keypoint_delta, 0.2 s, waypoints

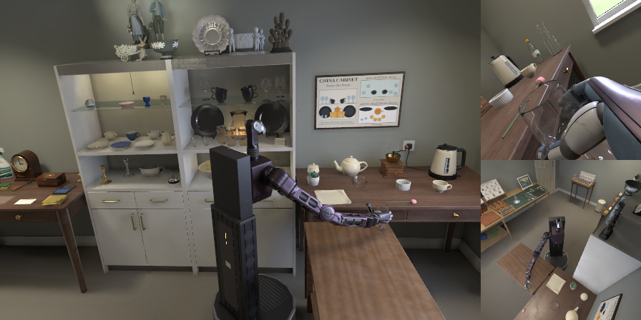R 771 1008 1716, 26 26 93, 96 0 -27, 57, tips 13 3 105, 18 74 105, 4 72 105, -10 69 102, -23 73 92. Base. Camera 1790, -2 35 94, 100 6 0

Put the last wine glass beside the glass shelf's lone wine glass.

R500500500517500495482500505t502536493i499482498m500491498r500500500l500497500 B500500500
